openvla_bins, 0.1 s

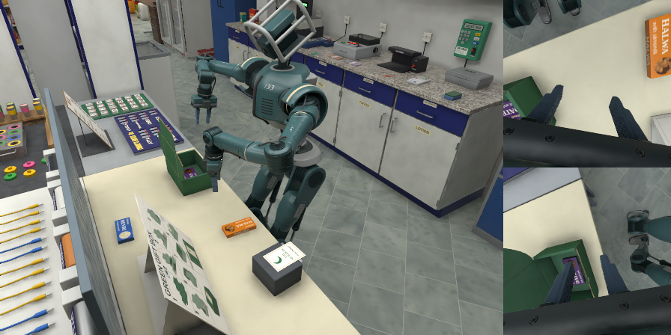R -230 -219 1631, -14 87 48, 90 -10 43, 40. L -138 61 1374, 0 84 55, -4 54 -84, 71. Base. Camera 906, -1 -84 -54

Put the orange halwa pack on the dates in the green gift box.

128 128 128 128 128 128 92 136 138 115 128 118 121 176 128 128 128
